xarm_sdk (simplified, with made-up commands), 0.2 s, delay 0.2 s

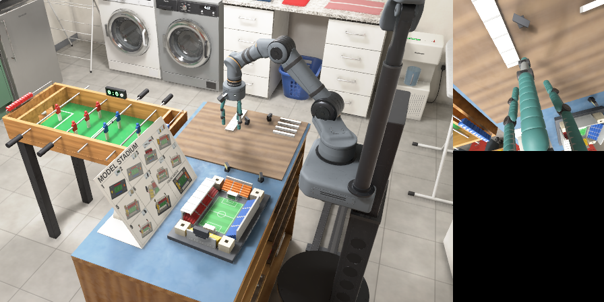R 558 -198 82, -1 1 -100, -91 -41 0, 77. Base. Camera -68 1370 1173, 31 -74 -60, -92 -39 1
arm.set_servo_cartesian([557.9, -198.5, 81.7, 180.0, 0.8, -65.8])
arm.set_gripper_position(508)
base.move(0.0, 0.0, 0.0)

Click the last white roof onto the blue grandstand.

arm.set_servo_cartesian([577.7, -291.4, 66.6, 179.8, 0.2, -83.1])
base.move(0.0, -0.2, 0.0)
